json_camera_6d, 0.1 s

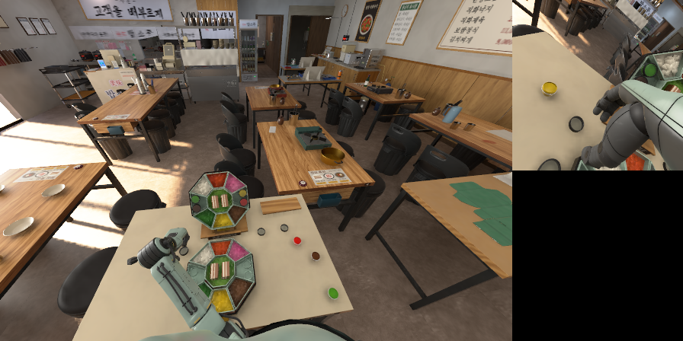R -348 356 771, 1 77 64, -12 -64 76, 61, tips 19 16 149, 31 99 150, 8 95 150, -14 49 79. Base. Head 38 40. Camera 1684, 0 -77 -64
{"arm": {"position": [-0.348, 0.356, 0.771], "rotation": [-0.993, 0.085, -0.084, -0.119, -0.635, 0.763], "gripper": 0.061, "thumb": [0.019, 0.016, 0.149], "index": [0.031, 0.099, 0.150], "middle": [0.008, 0.095, 0.150], "ring": [-0.014, 0.049, 0.079]}, "base": [0.000, 0.000, 0.000], "head": [0.662, 0.698]}

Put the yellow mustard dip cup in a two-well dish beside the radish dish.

{"arm": {"position": [-0.398, 0.343, 0.786], "rotation": [-0.993, 0.078, -0.090, -0.119, -0.636, 0.763], "gripper": 0.058, "thumb": [0.019, 0.018, 0.149], "index": [0.031, 0.094, 0.150], "middle": [0.008, 0.093, 0.150], "ring": [-0.014, 0.049, 0.080]}, "base": [0.000, 0.000, 0.000], "head": [0.661, 0.698]}
